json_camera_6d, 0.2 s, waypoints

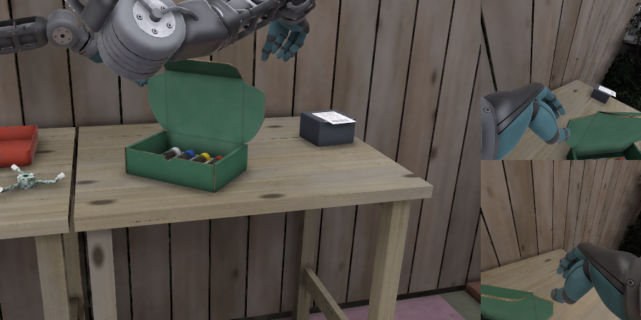R 69 -238 1151, -39 66 64, 56 -38 73, 31, tips 15 24 125, 21 69 125, 4 69 125, -13 70 121. L -249 -207 1330, 66 75 6, -29 33 -90, 28, tips 15 -25 124, 21 -68 126, 4 -68 125, -12 -69 122. Base. Camera 458, 3 -94 -34
{"right": {"position": [0.069, -0.238, 1.151], "rotation": [-0.731, -0.647, 0.219, 0.560, -0.384, 0.734], "gripper": 0.031, "thumb": [0.015, 0.024, 0.125], "index": [0.021, 0.069, 0.125], "middle": [0.004, 0.069, 0.125], "ring": [-0.013, 0.070, 0.121]}, "left": {"position": [-0.249, -0.207, 1.330], "rotation": [0.692, -0.574, -0.439, -0.295, 0.330, -0.897], "gripper": 0.028, "thumb": [0.015, -0.025, 0.124], "index": [0.021, -0.068, 0.126], "middle": [0.004, -0.068, 0.125], "ring": [-0.012, -0.069, 0.122]}, "base": [0.000, 0.000, 0.000]}

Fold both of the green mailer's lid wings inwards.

{"right": {"position": [0.085, -0.194, 1.167], "rotation": [-0.653, -0.740, 0.161, 0.549, -0.316, 0.774], "gripper": 0.031, "thumb": [0.015, 0.024, 0.125], "index": [0.021, 0.069, 0.125], "middle": [0.004, 0.070, 0.125], "ring": [-0.013, 0.070, 0.121]}, "left": {"position": [-0.250, -0.207, 1.330], "rotation": [0.692, -0.573, -0.439, -0.296, 0.329, -0.897], "gripper": 0.028, "thumb": [0.015, -0.025, 0.124], "index": [0.021, -0.068, 0.126], "middle": [0.004, -0.068, 0.125], "ring": [-0.012, -0.069, 0.122]}, "base": [0.000, 0.000, 0.000]}
